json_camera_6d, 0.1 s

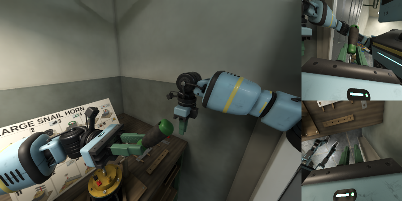R 137 128 460, -1 94 35, 62 -27 74, 15. L -23 100 248, 93 -10 -34, -30 33 -90, 26. Base. Camera 469, 0 -94 -34
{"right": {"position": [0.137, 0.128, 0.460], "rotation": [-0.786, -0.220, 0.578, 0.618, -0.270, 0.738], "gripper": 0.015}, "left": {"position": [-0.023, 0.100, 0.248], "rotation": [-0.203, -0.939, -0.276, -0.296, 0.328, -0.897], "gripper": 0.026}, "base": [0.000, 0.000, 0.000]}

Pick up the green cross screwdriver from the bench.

{"right": {"position": [0.137, 0.128, 0.460], "rotation": [-0.786, -0.220, 0.578, 0.618, -0.269, 0.738], "gripper": 0.015}, "left": {"position": [-0.024, 0.100, 0.248], "rotation": [-0.203, -0.939, -0.276, -0.296, 0.328, -0.897], "gripper": 0.000}, "base": [0.000, 0.000, 0.003]}
